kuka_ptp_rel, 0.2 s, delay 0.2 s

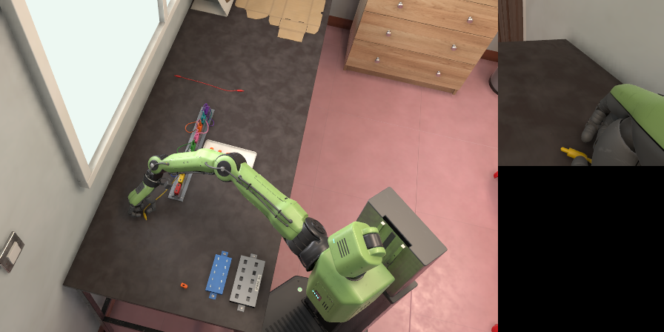R joints -48 101 50 50 122, 420 -643 7, 6 33 -94, 98 -17 0, 10, tips 17 30 106, 17 65 108, 6 44 74, -10 40 66. Torso joints 498. Base. Camera 656 184 1669, -35 -41 -84, -82 56 7

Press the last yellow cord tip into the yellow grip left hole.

PTP_REL {A1 -0.42, A2 0.00, A3 0.75, A4 -1.49, A5 -0.58}
GRIP(6.6)
SET_thumb({thumb_x 0.9, thumb_y 2.9, thumb_z -1.0})
SET_index({index_x 1.1, index_y -3.0, index_z -1.4})
